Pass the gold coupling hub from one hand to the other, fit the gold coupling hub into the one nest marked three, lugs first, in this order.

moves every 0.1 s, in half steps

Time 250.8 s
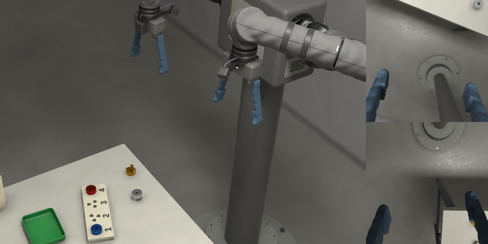C537 R483753663500600500570500429124e450699739 L546735577500600500430500571124e626683555

R500500500500500500460 L500500500500500500460
R498504481500504500460 L493506498504498502460
R493512452500510500460 L481516492511494507460
R488522415500518500500 L468528485520490512500
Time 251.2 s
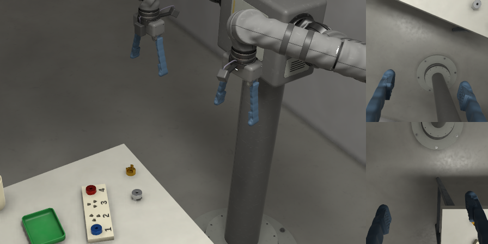C537 R482754659500600500568500427123e450699737 L544736576498600503429497570092e626684555

R484530387500524500500 L457536478525486516460
R483536373498528501460 L451540477529484520468
R481538367498532501467 L449542477529484520500
R480544365498534501500 L449542477530484522500
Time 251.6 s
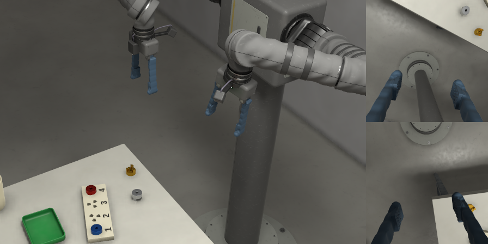C537 R479760639501600501555500417084e452701720 L537743573488598518424479562077e627691553

R480546365498536501500 L447544475530484522500
R481550367498538501500e536540387 L447544475530484522500
R482554368497542502500 L447542475530484522500
R483560373497544502500 L447542475530484522500
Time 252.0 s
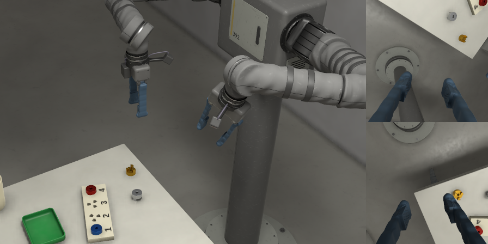C537 R476768618501600501536501407056e457706701 L528750569475591533423461550052e627698551

R484566380497548502500 L447542475530482522500
R484570393497550502500 L447542475531482524500
R487572406498550501500 L446542474531482524500
R489574425497550502500 L447540475532484521500
